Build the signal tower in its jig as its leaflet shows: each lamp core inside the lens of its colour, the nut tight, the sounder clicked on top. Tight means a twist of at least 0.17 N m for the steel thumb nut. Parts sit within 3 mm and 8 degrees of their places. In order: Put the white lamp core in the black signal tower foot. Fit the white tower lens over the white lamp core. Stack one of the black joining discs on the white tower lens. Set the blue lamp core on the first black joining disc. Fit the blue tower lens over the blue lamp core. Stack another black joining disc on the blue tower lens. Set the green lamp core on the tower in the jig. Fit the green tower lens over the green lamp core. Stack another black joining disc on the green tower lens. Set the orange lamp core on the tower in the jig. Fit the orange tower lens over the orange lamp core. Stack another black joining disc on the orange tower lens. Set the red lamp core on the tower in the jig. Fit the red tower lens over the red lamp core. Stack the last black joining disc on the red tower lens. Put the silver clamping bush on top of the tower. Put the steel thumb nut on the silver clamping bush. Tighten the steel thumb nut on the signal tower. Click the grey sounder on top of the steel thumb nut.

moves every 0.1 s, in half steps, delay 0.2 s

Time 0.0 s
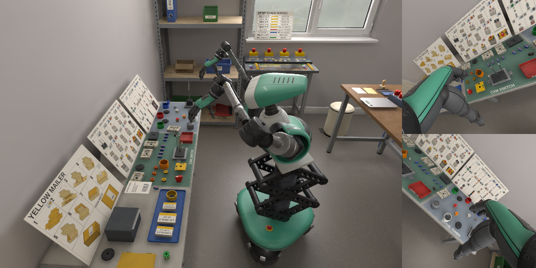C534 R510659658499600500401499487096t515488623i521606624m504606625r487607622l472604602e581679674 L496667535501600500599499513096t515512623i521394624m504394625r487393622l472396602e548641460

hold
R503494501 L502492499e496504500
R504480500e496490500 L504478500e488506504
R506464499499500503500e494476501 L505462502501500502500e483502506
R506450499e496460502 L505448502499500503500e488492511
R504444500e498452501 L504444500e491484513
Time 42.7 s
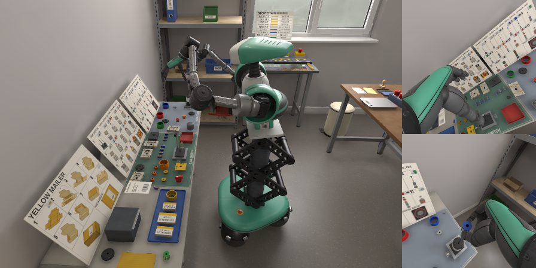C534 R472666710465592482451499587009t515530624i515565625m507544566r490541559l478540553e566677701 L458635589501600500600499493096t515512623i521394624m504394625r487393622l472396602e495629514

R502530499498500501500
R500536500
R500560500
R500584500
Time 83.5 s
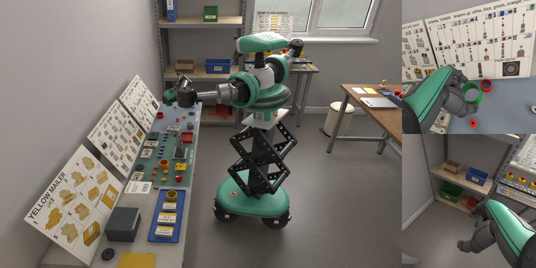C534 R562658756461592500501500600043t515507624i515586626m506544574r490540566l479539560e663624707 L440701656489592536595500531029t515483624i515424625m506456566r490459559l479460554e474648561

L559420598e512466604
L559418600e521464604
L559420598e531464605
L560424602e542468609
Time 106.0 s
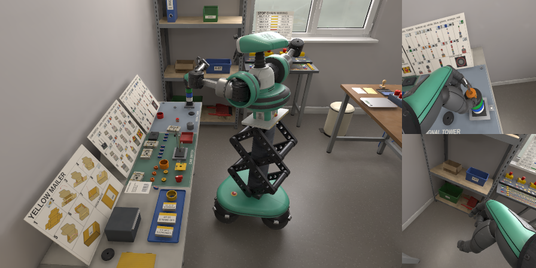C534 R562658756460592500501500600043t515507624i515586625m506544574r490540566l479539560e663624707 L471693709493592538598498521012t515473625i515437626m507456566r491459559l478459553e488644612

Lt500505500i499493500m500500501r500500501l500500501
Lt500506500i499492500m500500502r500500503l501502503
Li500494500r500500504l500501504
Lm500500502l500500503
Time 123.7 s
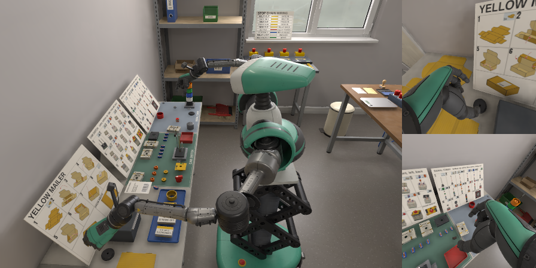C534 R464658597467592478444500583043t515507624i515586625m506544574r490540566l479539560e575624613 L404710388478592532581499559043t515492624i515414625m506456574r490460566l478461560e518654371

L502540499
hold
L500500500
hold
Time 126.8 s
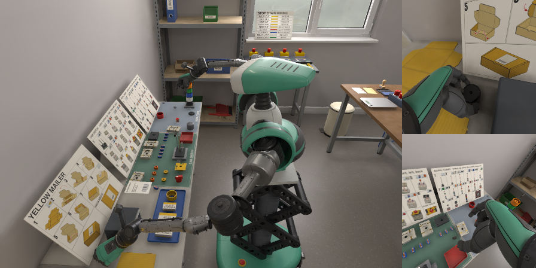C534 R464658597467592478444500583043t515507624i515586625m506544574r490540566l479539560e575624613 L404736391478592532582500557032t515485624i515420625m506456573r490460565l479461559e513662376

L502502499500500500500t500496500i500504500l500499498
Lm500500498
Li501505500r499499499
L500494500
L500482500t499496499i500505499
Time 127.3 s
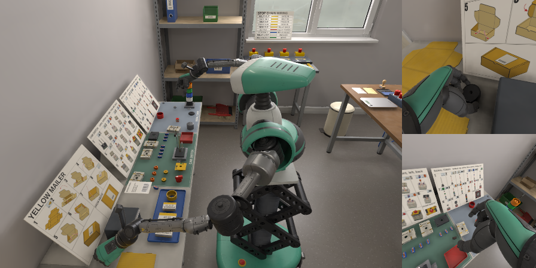C534 R464658597467592478444500583043t515507624i515586626m506544574r490540566l479539560e575624613 L404736390478592532582500557029t516482624i515421626m506456569r491460561l479460556e514662376

L503452501500502500500
L513420503500506500500
L531394509500514500500
L553384516500524500500
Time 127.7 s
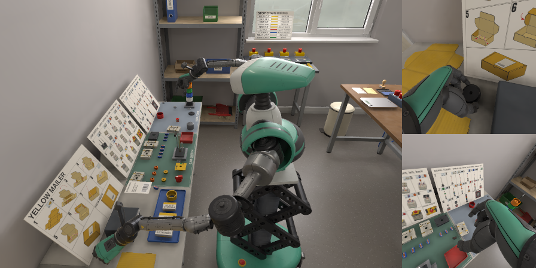C534 R464658596467592478444500583043t515507624i515586625m506544574r490540566l479539560e575624613 L404731390479592532583500557029t515483624i515423625m507456569r490459561l479460555e514661375

L570380523500534500500
L576382527500538500500
L575384538502538499500t501495500
L574390554502538499500
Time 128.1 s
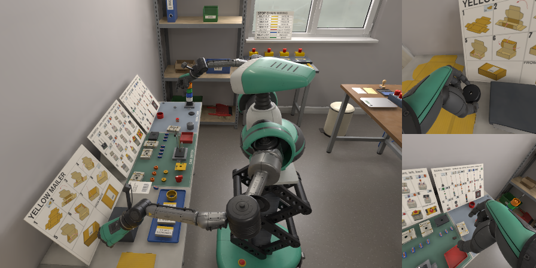C534 R464658596467592478444500583043t515507624i515586625m506544574r490540566l479539560e575624613 L415708394484592535591500542029t515483624i515423625m507456569r490459561l479460555e525653367

L571400574502540499500
L566412590501542497500
L561424604501540497500
L555432613502538499500
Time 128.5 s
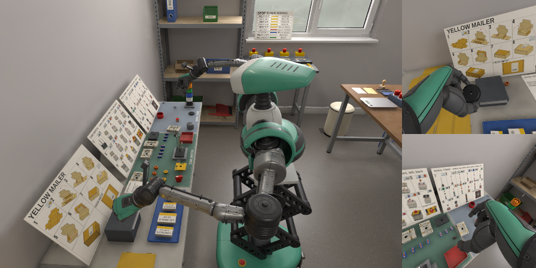C534 R464658596467592478444500583043t515507624i515586625m506544574r490540566l479539560e575624613 L429687406493592538598501517028t515482624i515422625m507456569r490459561l479460555e537647363

L552440621502538499500
L551442624502538499500e464492509
L551444624501538497500
L550442621500536500500
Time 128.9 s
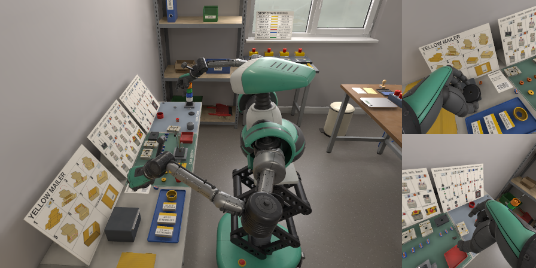C534 R464658596467592478444500583043t515507624i515586625m506544574r490540566l479539560e575624613 L441674428503592539600500491028t515482624i515422625m507456569r490459561l479460555e536646363

L547448611500532500500
L541456594500528500500
L527470563502520499500
L514486531
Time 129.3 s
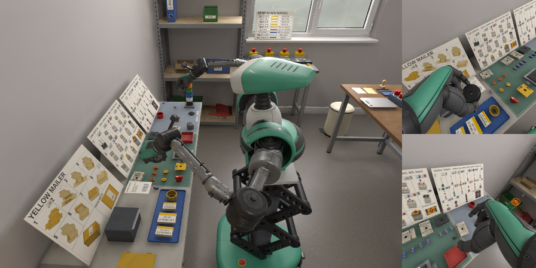C534 R464658597467592478444500583043t515507624i515586625m506544574r490540566l479539560e575624613 L451663452512592537595500469028t515482624i515422625m507456569r490459561l479460555e526644366

hold
hold
L499500498
hold
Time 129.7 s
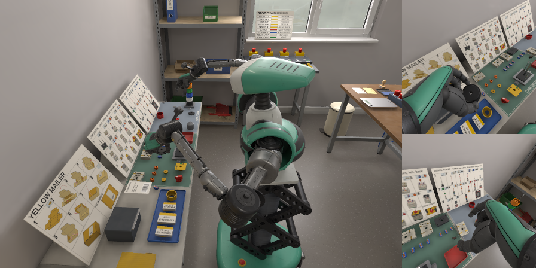C534 R464658596467592478444500583043t515507624i515586626m506544574r490540566l479539560e575624613 L453660458515592537593500462028t515482624i515422625m507456569r490459561l479460555e521644369

hold
B500499500
B501496499
B501491499
B502485498
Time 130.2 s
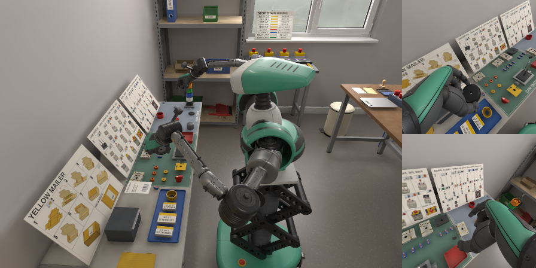C534 R464658597467592478444500583043t515507624i515586625m506544574r490540566l479539560e575624613 L453660458515592537593500462028t515482624i515422625m507456569r490459561l479460555e521644369

B502480497
B503475495
B504471495
B505466494
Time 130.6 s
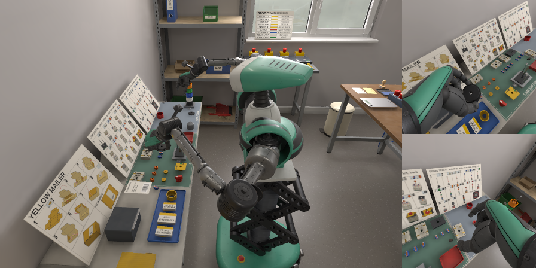C534 R465658604467592479445500584043t515507624i515586625m506544574r490540566l479539560e576624618 L453660465515592537592500462028t515482624i515422625m507456569r490459561l479460555e521644375

B505461493
B505456492
B506452492
B506448491
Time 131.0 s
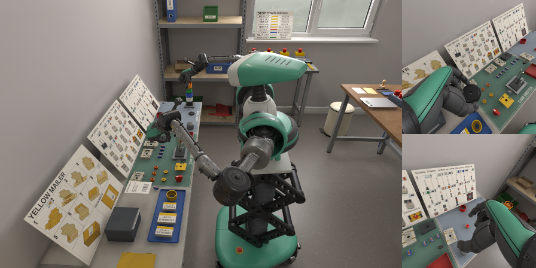C534 R466658617467592479446500584043t515507624i515586626m506544574r490540566l479539560e578624632 L452660479516592537592500460028t515482624i515422625m507456569r490459561l479460555e518644389

B507445490
B507441489
B508438489
B508435489
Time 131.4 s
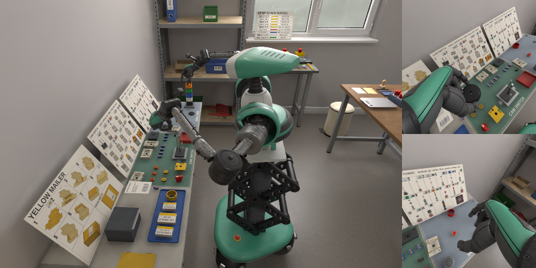C534 R469658641466592480448500586043t515507624i515586625m506544574r490540566l479539560e581624652 L451660503517592536591500458028t515482624i515422625m507456569r490459561l479460555e515644411

B509433488
B508430488
B509428488
B509426487
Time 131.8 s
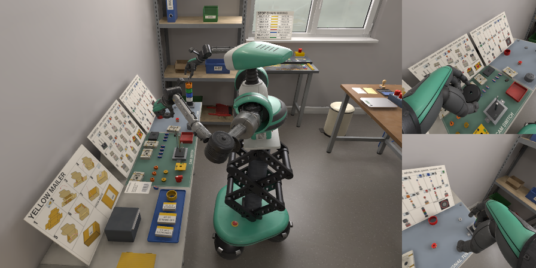C534 R473658674465592481452500588043t515507624i515586626m506544574r490540566l479539560e585624678 L451660537518592536589500455028t515482624i515422625m507456569r490459561l479460555e512644439

B509425486
B509425487
B509425487
B509424487
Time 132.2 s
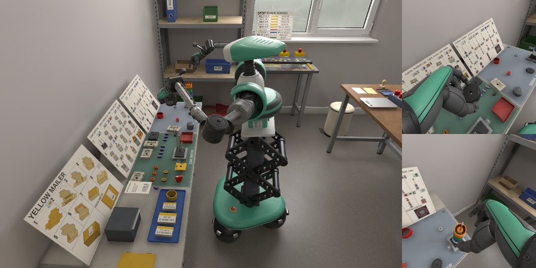C534 R479658703465592482454500589043t515507624i515586625m506544574r490540566l479539560e591624707 L452660567519592535588500452028t515482624i515422625m507456569r490459561l479460555e509644471

B509424487
B509425487
B509426487
B509427487
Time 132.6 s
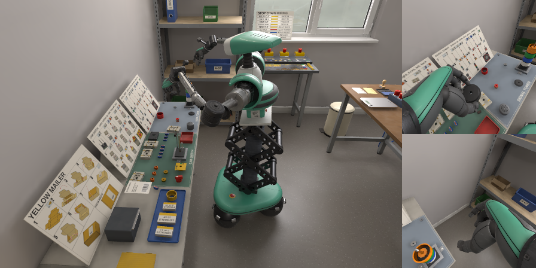C534 R487658741464592484458500591043t515507624i515586626m506544574r490540566l479539560e598624737 L455660606520592534586500449028t515482624i515422625m507456569r490459561l479460555e508644504

B509429488
B508431488
B508433488
B508436488
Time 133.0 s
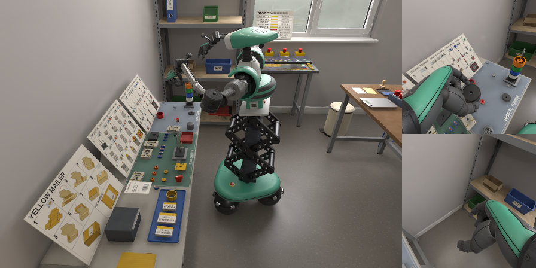C534 R495658774464592485461500592043t515507624i515586626m506544574r490540566l479539560e607624765 L458660640522592533584500446028t515482624i515422625m507456569r490459561l479460555e508644536

B507439489
B507442490
B507446491
B507450491
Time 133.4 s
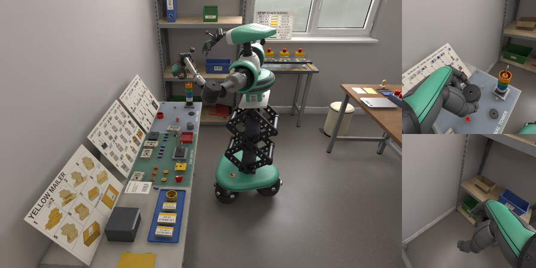C534 R504658802463592486464500593043t515507624i515586626m506544574r490540566l479539560e615624790 L462660669523592533582500443028t515482624i515422625m507456569r490459561l479460555e509644564

B505454492
B505458493
B505463494
B505467494
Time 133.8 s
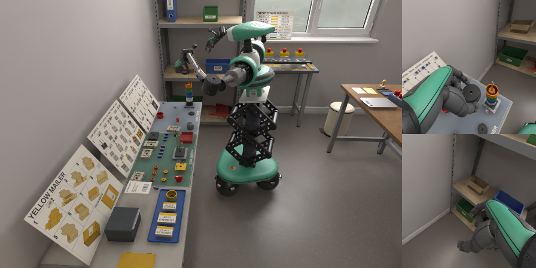C534 R511658824463592487467500594043t515507624i515586625m506544574r490540566l479539560e622624810 L466660692524592532581500441028t515482624i515422625m507456569r490459561l479460555e510644586

B503472495
B503477496
B502482497
B502487498
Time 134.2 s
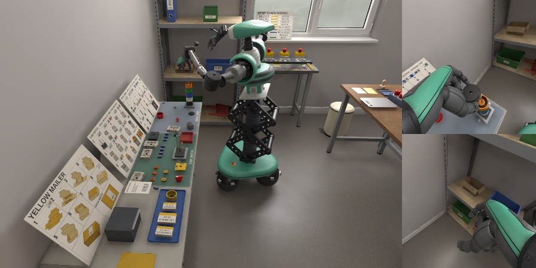C534 R515659838463592487468500595043t515507624i515586626m506544574r490540566l479539560e627624823 L469660706524592532580500440028t515482624i515422625m507456569r490459561l479460555e511644601

B501493499
hold
hold
hold
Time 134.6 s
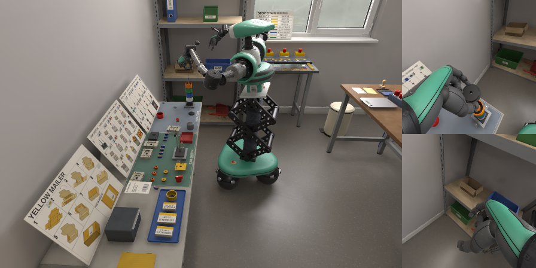C534 R517658842462592487468500595043t515507624i515586625m506544574r490540566l479539560e629624828 L470660711524592532579500439028t515482624i515422625m507456569r490459561l479460555e512644607

hold
hold
hold
hold
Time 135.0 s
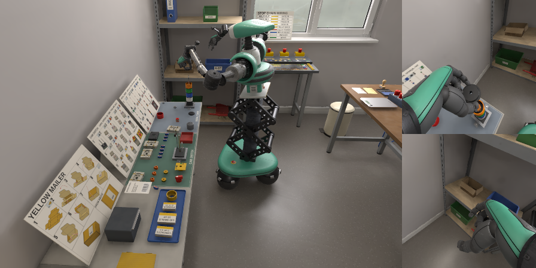C534 R517658842462592488468500595043t515507624i515586625m506544574r490540566l479539560e629624828 L470660711524592532579500439028t515482624i515422625m507456569r490459561l479460555e512644607

hold
L503516496
L504532496
L505544493
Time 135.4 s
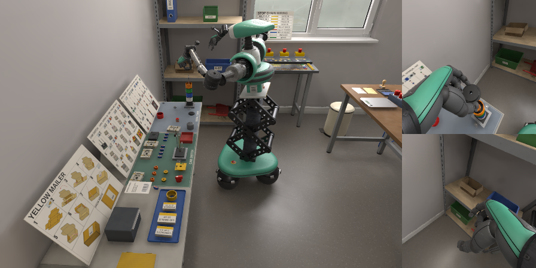C534 R517658842462592488468500595043t515507624i515586625m506544574r490540566l479539560e629624828 L470660711524592532579500439028t515482624i515422625m507456569r490459561l479460555e512644607

L504540494
L503526496
L501510497
hold
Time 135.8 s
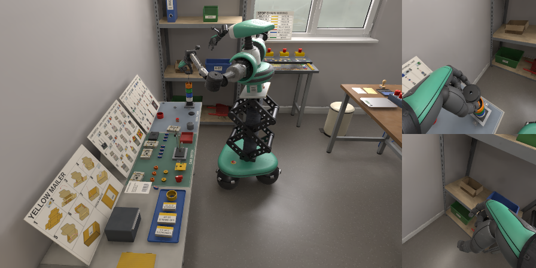C534 R517658842462592488468500595043t515507624i515586625m506544574r490540566l479539560e629624828 L471668710524592532579500439028t515482624i515422625m507456569r490459561l479460555e514645605

hold
hold
L501508502496500497500
L501518502
L501526502496500497500
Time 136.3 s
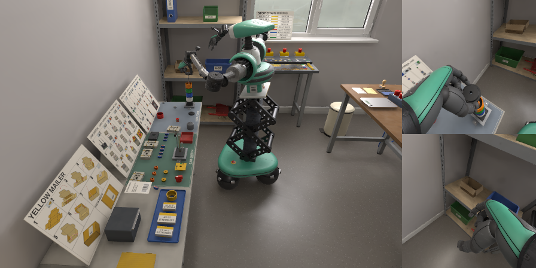C534 R517658842462592488468500595043t515507624i515586625m506544574r490540566l479539560e629624828 L471669709524592532580500439028t515482624i515422625m507456569r490459561l479460555e515645605

L500532500
L500550500
L500566500
L502566499
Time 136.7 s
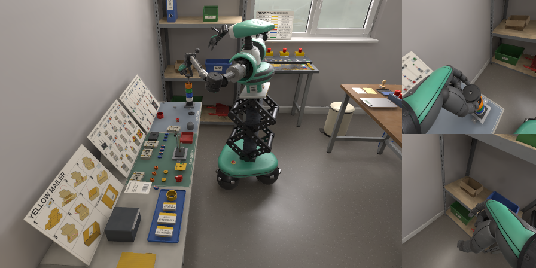C534 R517658842462592488468500595043t515507624i515586625m506544574r490540566l479539560e629624828 L471675710526592530579497439028t515482624i515422625m507456569r490459561l479460555e514646605

L502552499t500497500i501503500
L500532500t500499500i500501500
L500516500t500501500i500499500
L500504500t500501500i500499500
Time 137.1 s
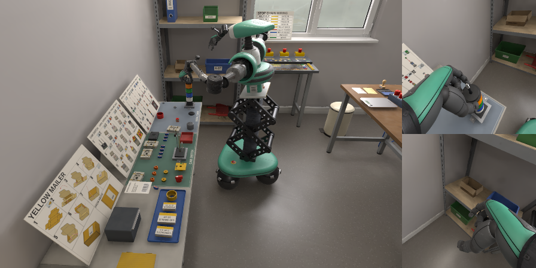C534 R517658842462592488468500595043t515507624i515586625m506544574r490540566l479539560e629624828 L471687710526592529579497439029t515483625i515422625m506456569r490459561l479460555e516649604

Lt500502500i500498500
Lt500503500i500497500
Lt500507500i500494500m500500501r500500501l500500501
Lt500508500i500494500m500500503r500500502l500500502
Lt500506500i500496500m500500504l500501503
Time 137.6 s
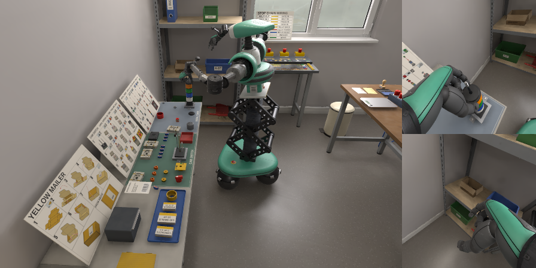C534 R517658842462592488468500595043t515507624i515586626m506544574r490540566l479539560e629624828 L471688710526592530579497439032t515485625i515420625m507456569r490459561l479460555e516649604

Lr500500502
L492496488m500500502r500500502l501501502
L474490466r500500502
L460496439t500497500i500503500r500501502
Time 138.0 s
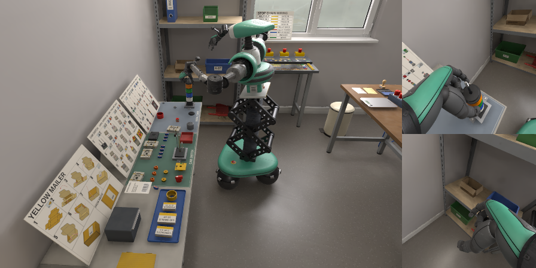C534 R517658842462592488468500595043t515507624i515586625m506544574r490540566l479539560e629624828 L471688710526592530579497439042t515492625i515414625m506456572r490459563l478460558e516649604

L456512417t500496500i500504500m500500498r500500499l500500499
L459536402m500500501r500500501l500500501
L464556393t500499500i500503500m500500501l500500501
L469570390501500502500t500497500i500504500m500500499r500500499l500500499
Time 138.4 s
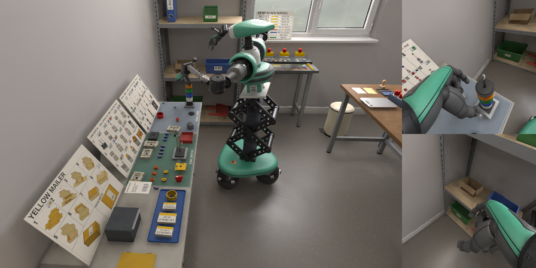C534 R517658842462592488468500595043t515507624i515586626m506544574r490540566l479539560e629624828 L464688699525592530580497439039t515491625i515417625m506456573r490460565l479461559e520648600

L471574389i500503500m500500501r500500501l501500500
L471576389t500496500i500504500m500500501
L469574390t500496500r500500501l500500501
L470574392501502502500t500496500i500505500
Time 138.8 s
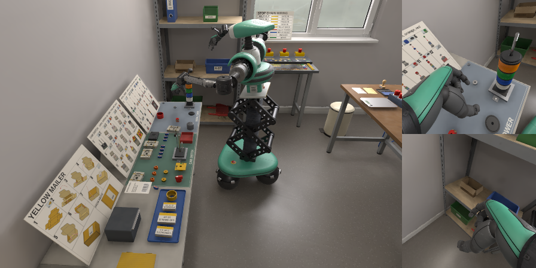C534 R517658842462592488468500595043t515507624i515586626m506544574r490540566l479539560e629624828 L458701677525592530580498440034t515487625i515421625m507456573r490460565l479461559e530647595

L471572394t500496500
L476570409501500502500t500496500i500503500
L484566437i500503500m500500499l501500499
L491550464t500496499i500504499m500500497r500500498l501499498
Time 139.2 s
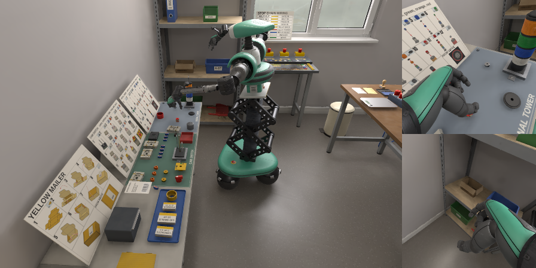C534 R517658842462592488468500595043t515507624i515586625m506544574r490540566l479539560e629624828 L451716655524592530579499439028t515483625i515425625m506456575r490460566l478461560e532647594

Lt500498500i500502500m499500500r500501500l501500500
L498504496i500499500m500500501r500500501l500500501
Lt500501500r500500501
hold
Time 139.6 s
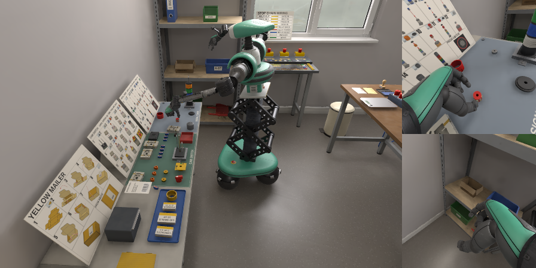C534 R517658842462592488468500595043t515507624i515586626m506544574r490540566l479539560e629624828 L449726646524592531580499440022t515479624i515429625m507456573r490460565l479461559e530649595

L501502502
L507518510
L513536516t500497500i500502500
L512544514t500492500i500508500
L506538508t500488500i500511500
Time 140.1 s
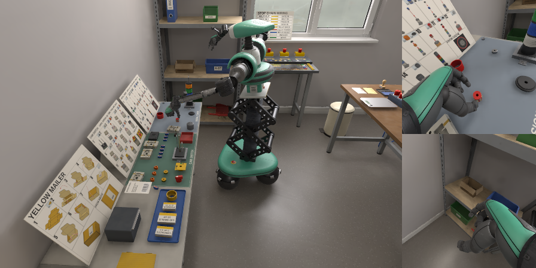C534 R517658842462592488468500595043t515507624i515586625m506544574r490540566l479539560e629624828 L449727646524592530580499440023t515480624i515427625m507456574r490460566l479461560e530649595

L504524503t500499500i500502500
L502510499t501495499i501505499m500500498r500500498l500500498
Lt500499499i500503499m499500500r500500499l500500499
Lt500494499i500507499m500500498r500500498l500500498
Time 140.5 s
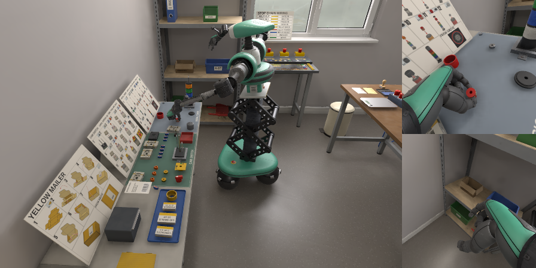C534 R517658842463592488468500595043t515507624i515586625m506544574r490540566l479539560e629624828 L451735648524592530580499439011t515471624i515435625m507456574r490460566l479461560e528651596

Lm500500497r500500497l501500497
Li501505499
Li501505499m500500497r500500497
L500492500m500500497r500499498l500499498
